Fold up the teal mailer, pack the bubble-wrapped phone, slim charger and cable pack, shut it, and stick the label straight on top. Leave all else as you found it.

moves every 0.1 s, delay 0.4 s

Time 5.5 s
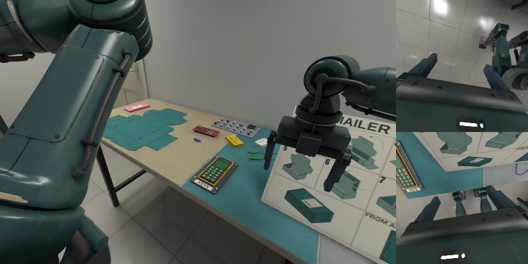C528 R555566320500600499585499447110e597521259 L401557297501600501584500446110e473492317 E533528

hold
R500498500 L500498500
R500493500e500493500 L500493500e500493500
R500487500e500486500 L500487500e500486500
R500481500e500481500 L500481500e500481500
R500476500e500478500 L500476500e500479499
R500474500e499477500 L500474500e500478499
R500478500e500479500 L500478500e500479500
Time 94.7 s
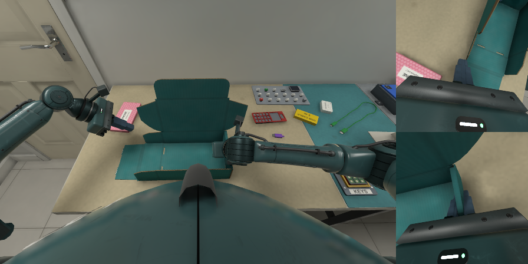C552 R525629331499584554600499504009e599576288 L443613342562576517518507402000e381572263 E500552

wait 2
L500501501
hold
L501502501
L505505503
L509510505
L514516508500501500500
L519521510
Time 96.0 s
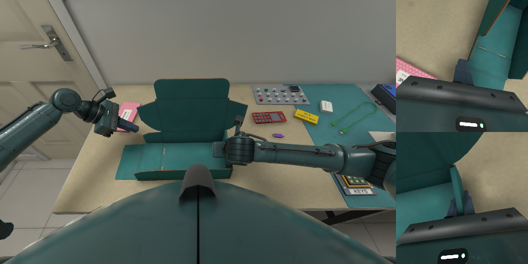C552 R525629331499584554600499504009e599576289 L447617344563576516517507402000e384575266 E500552

L501502467495461496500e483505450
L510500467494463497500e503523453
L518500472493464500500e520535464
L524501477494465503500e535541478
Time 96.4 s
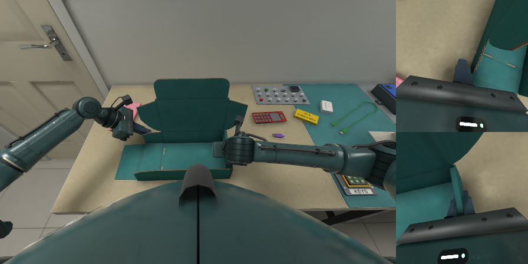C552 R525629331499584554600499504009e599576288 L455626345561576521526505404000e388579266 E500552

L530501486494467504500
L535501494494471503500
L536501504495477502500
L532502513497484502500
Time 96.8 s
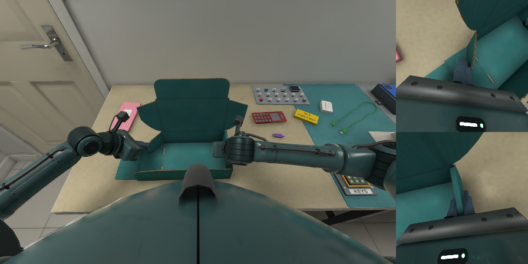C552 R525629331499584554600499504009e599576289 L459626331545577545573496432000e387587247 E500552

L526502518499491502500
L519502520
L511501515
L504501507
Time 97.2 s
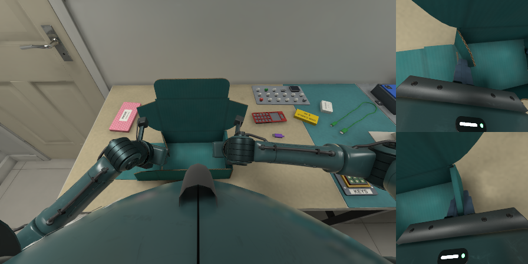C552 R525629331499584554600499504009e599576289 L473625328521582554595496470000e410604249 E500552

L494500494500502500500
L483500480500504499500
L470500478501510498500
L461500485502518498500
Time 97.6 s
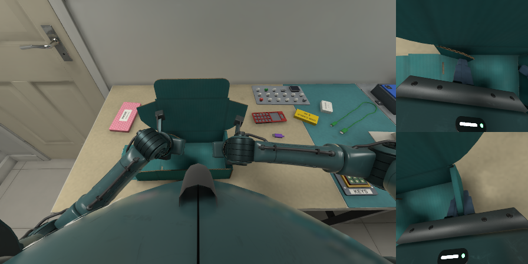C552 R525629331499584554600499504009e599576288 L481626335514582555597498478000e422607257 E500552

L458496489502526498500
L458490487500534500500e433450487
L458486482499538501500
L461486477499539500500
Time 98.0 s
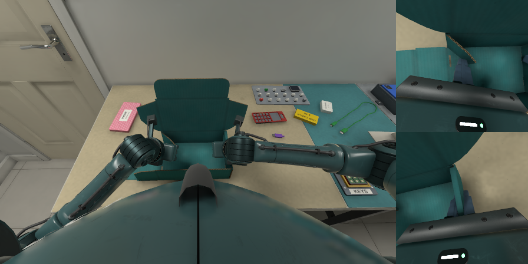C552 R525629331499584554600499504009e599576289 L474626329520582554595497470000e412604250 E500552

L465488470501540499500
L475491459503541497500
L487496454503538496500
L502503459503530496500
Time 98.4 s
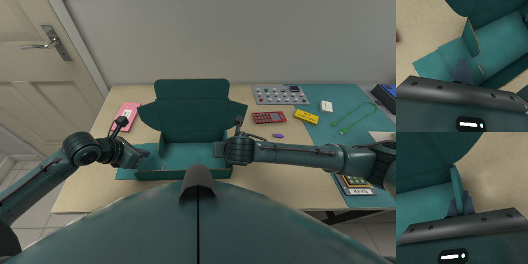C552 R525629331499584554600499504009e599576288 L456622322543581539571497429000e383583243 E500552

L516511469502521497500
L529517483500511499500
L530518500
L515513519
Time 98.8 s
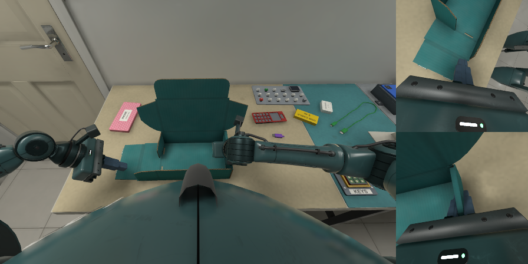C552 R525629331499584554600499504009e599576289 L444619305560579511520499402000e370558239 E500552

L503507531
L505502536
L514501535
L523501530500499500500
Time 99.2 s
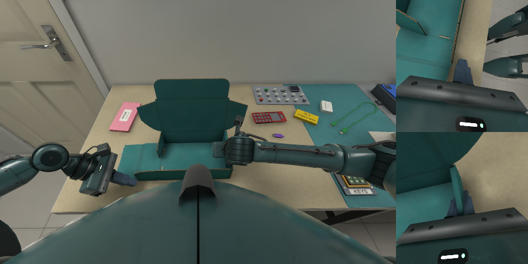C552 R525629331499584554600499504009e599576288 L454624297563577500500500400000e373568239 E500552

L530501522
L535500511
L536500501
L533501491
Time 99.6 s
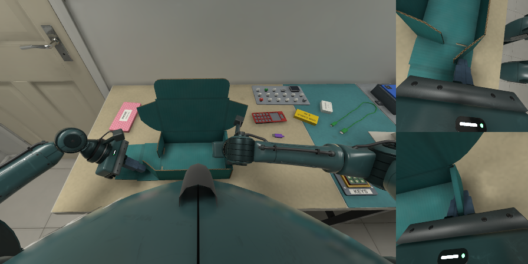C552 R525629331499584554600499504009e599576288 L458626311563578500500500400000e381579249 E500552

L527501486e512512498
L519501484
L511500488
L505501494
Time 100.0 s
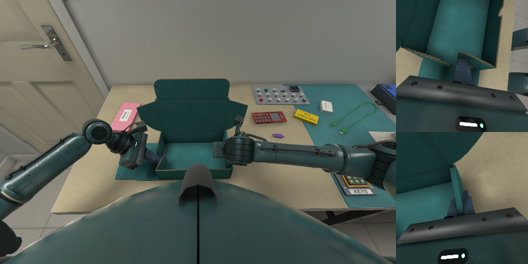C552 R525629331499584554600499504009e599576288 L472626316563578501501500400000e391587257 E500552

hold
hold
hold
L498500502
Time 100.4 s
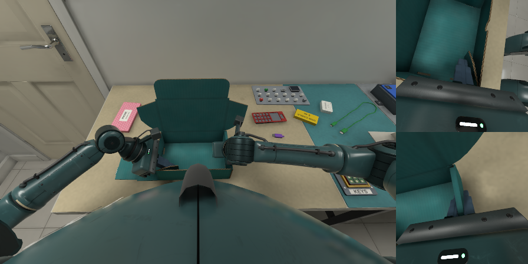C552 R525629331499584554600499504009e599576288 L481626310563578501501501400000e394591256 E500552

L490500511
L479500520
L468500519
L460500512500500500510
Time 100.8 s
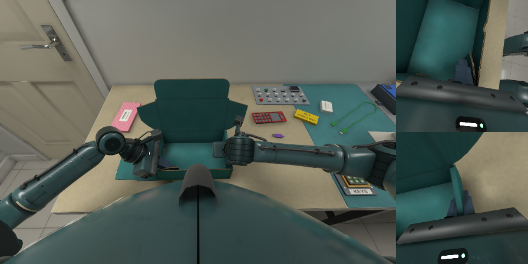C552 R525629331499584554600499504009e599576288 L481626310563577501501501400000e394591256 E500552

L454497507500500501500
L453494503500500503524
L460495502500500510500
L468498504499499517523
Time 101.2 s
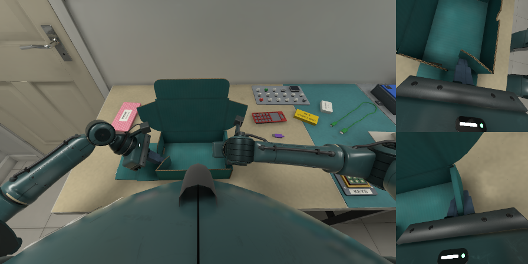C552 R525629331499584554600499504009e599576288 L470626316563578501501500400000e391588257 E500552

L473499505499499520500
L474499505500499521521
L475499504500500521500
L475499504499500521521
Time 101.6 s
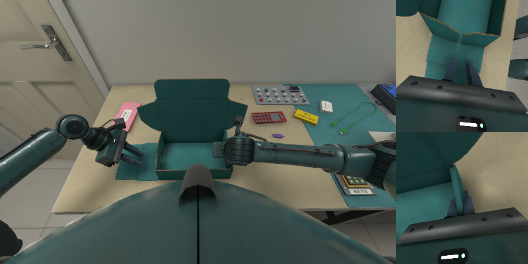C552 R525629331499584554600499504009e599576289 L452624318555584501501501400028e382579253 E500552

L474498504499499521500
L474498504499499521521
L475499504499499520500
L478502504500499518523
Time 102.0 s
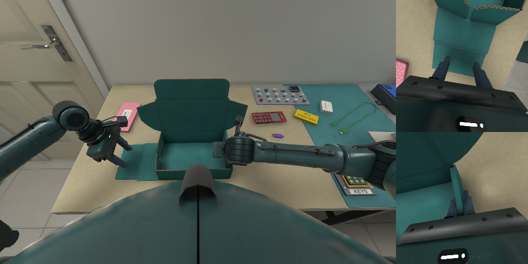C552 R525629331499584554600499504009e599576288 L440623319526597501502501400058e381575258 E500552

L485510503500500513500
L491518502500500508517
L497522501
L500521500
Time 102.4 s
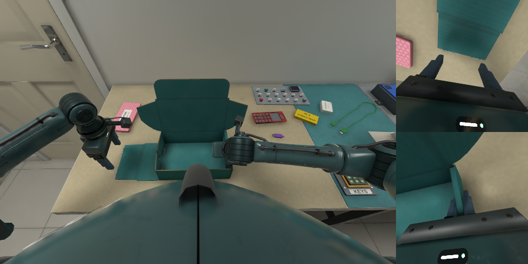C552 R525629331499584554600499504009e599576288 L429623321495600501504501400088e382573264 E500552

L500516500
L500512501
L501508501
L500508501500500500500
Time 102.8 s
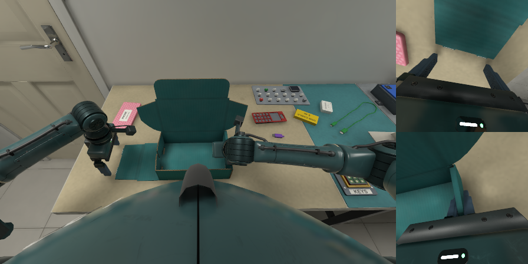C552 R525629331499584554600499504009e599576288 L426630321485599501503502400109e384575265 E500552

hold
hold
L504504499
L508502497501499500500
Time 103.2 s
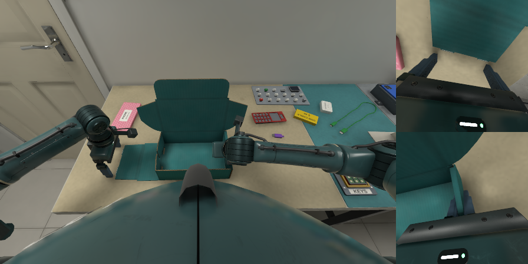C552 R525629331499584554600499504009e599576289 L425633322485599500503500400109e384576265 E500552

L512501497501499500500
L511501499
L507501500
hold
L505501501498499498500
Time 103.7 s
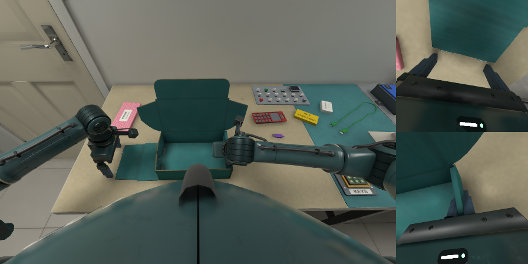C552 R525629331499584554600499504009e600576288 L427632321485599500504500400109e385577265 E500552

L505499501495498498500
L505498501494498498500
L506498501494499498500
L505497501496501498500
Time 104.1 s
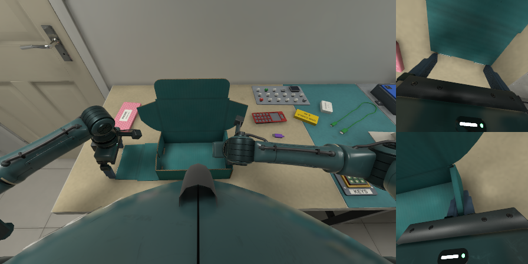C552 R525629331499584554600499504009e600576288 L428632320484599500503501400109e386577266 E500552

L505495501498503498500
L505491501499502497500
L505489501500500494500
L507495501503500485500
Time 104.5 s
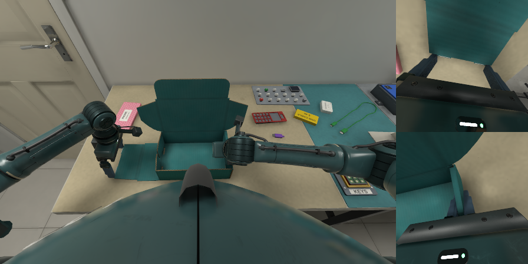C552 R525629331499584554600499504009e600576288 L428631320484598493504493400110e388578269 E500552

L508502502506501475500
L512502502506500467500
L515499501504500463500
L519496502503499463500
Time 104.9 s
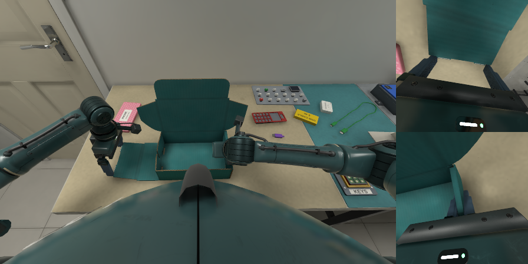C552 R525629331498584554600499504009e600576288 L429628320487599491501491400109e387577269 E500552

L523494501502499466500
L521494502502499474500
L519495502501499483500
L520501499500499492500
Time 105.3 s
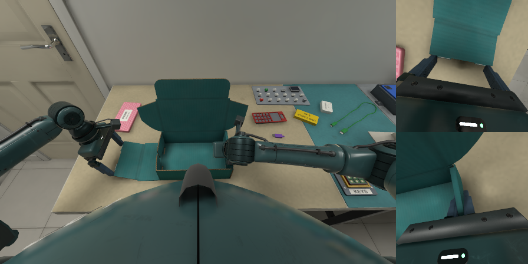C552 R525629331499584554600499504009e600576288 L431628321530595497499498400109e379573256 E500552

L520506495500498498500
L523500487499498501500
L527494481498499505500
L522483485503497515500
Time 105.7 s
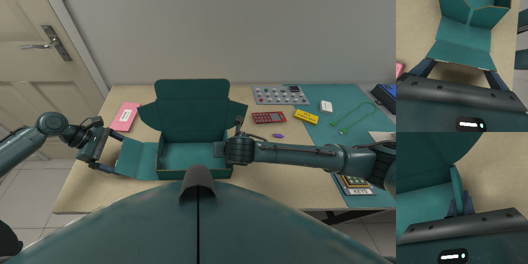C552 R525629331499584554600499504009e600576288 L439626321563577500499500400109e379575251 E500552

L524481486507495523500e502499511
L526484490511494529500e515515523
L526488495514494532500e531528536
L525489498515496530500e541531541
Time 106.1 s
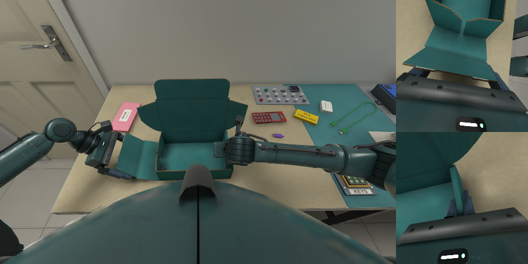C552 R525629331498584554600499504009e600576288 L448625316561579502502501400109e378575249 E500552

L524490500514498524500e545527540
L523493505509499516500e540519533
L520496509504500508500e532512524
L512499507501501503500
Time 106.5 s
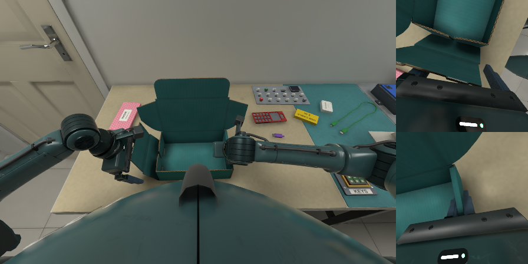C552 R525629331498584554600499504009e600576288 L458618311524595520506519402109e384580258 E500552

hold
hold
L501502501
L502502501499501500500
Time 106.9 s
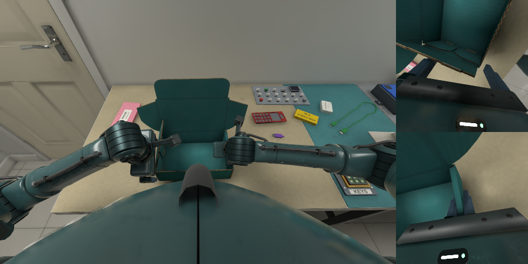C552 R525629331498584554600499504009e600576288 L468614313499594535502535406109e401589273 E500552

L509502504498501500500
L516502506497502500500
L520503505494502500500e517499517
L520505504490501499489e516493521
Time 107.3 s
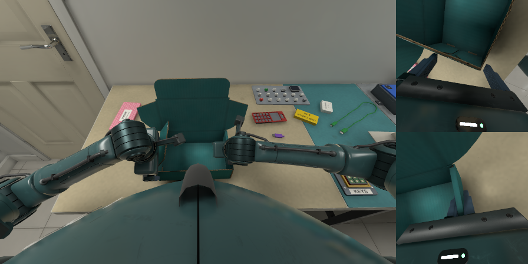C552 R525629331498584554600499504009e600576288 L469614313498594535502535406109e402589274 E500552

L518507502487501499500e514491521
L515508499485501499476e512491519
L512509497485500499500e509492515
L509512495485500498478e504492510
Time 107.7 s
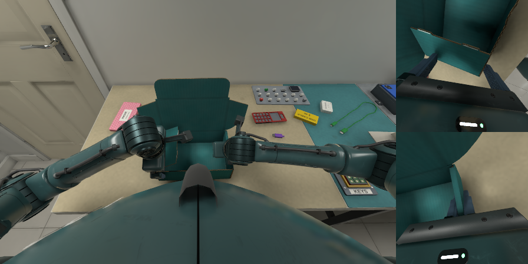C552 R525629331498584554600499504009e600576288 L474614315498595532501532405109e408590278 E500552

L504514492484500498500e500492507
L499514490482499499480e497492506
L496514489481499500500e496489507
L493513488481499501482e495487508
